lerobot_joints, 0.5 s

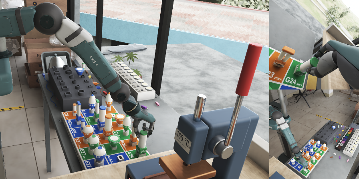R joints -76 72 71 0 0, 214 675 137, 0 1 -100, 25 97 1, 14, tips 14 26 124, 15 66 124, 7 45 63. Torso joints 937. Base. Camera 1031 180 787, -80 42 -42, 42 90 10
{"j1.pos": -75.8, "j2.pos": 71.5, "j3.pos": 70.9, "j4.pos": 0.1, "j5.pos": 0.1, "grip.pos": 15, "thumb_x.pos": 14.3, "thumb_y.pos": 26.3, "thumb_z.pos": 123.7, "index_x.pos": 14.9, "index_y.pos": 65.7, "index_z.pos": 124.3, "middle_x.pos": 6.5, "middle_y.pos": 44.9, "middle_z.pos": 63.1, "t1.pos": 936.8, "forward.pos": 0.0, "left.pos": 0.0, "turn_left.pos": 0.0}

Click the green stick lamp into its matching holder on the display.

{"j1.pos": -75.9, "j2.pos": 70.3, "j3.pos": 72.4, "j4.pos": 0.1, "j5.pos": 0.1, "grip.pos": 0, "thumb_x.pos": 18.5, "thumb_y.pos": 58.3, "thumb_z.pos": 111.8, "index_x.pos": 20.7, "index_y.pos": 36.2, "index_z.pos": 111.8, "middle_x.pos": 6.6, "middle_y.pos": 45.0, "middle_z.pos": 63.0, "t1.pos": 936.1, "forward.pos": 0.0, "left.pos": 0.0, "turn_left.pos": 0.0}
